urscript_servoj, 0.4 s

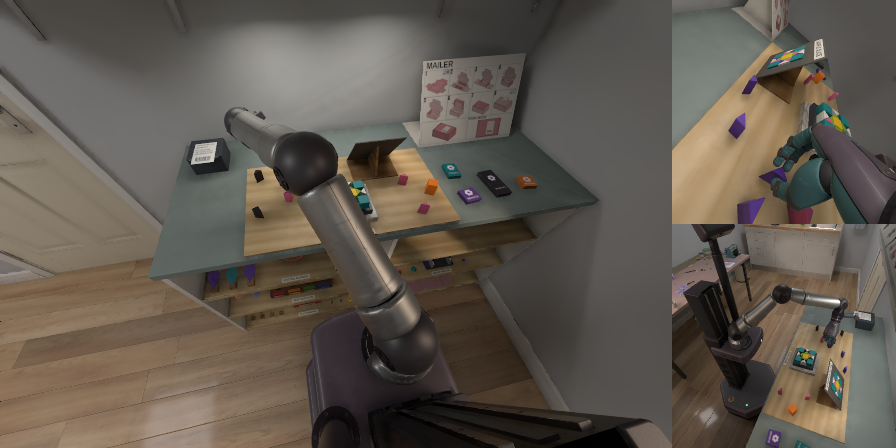R joints -28 51 -3 54 -28 96 126, 608 155 879, 0 0 -100, -15 -99 0, 14, tips 15 32 124, 24 60 125, 6 61 125, -10 40 66, -22 39 59. Torso joints 543. Base. Head -12 54. Camera 14 140 1418, 57 -12 -81, -20 -98 0
servoj([-0.4818, 0.8887, -0.0584, 0.9464, -0.4828, 1.6810, 2.1941])
rq_move(218)
set_thumb([0.015, 0.032, 0.124])
set_index([0.024, 0.060, 0.125])
set_middle([0.006, 0.061, 0.125])
set_ring([-0.010, 0.040, 0.066])
set_little([-0.022, 0.039, 0.059])
set_torso([0.543])
set_base([0.000, 0.000, 0.0000])
set_head([-0.2043, 0.9491])

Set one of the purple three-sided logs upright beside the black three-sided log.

servoj([-0.4822, 0.8883, -0.0585, 0.9504, -0.4824, 1.6777, 2.1959])
rq_move(255)
set_thumb([0.015, 0.036, 0.124])
set_index([0.024, 0.051, 0.126])
set_middle([0.007, 0.053, 0.125])
set_ring([-0.010, 0.041, 0.065])
set_little([-0.021, 0.039, 0.059])
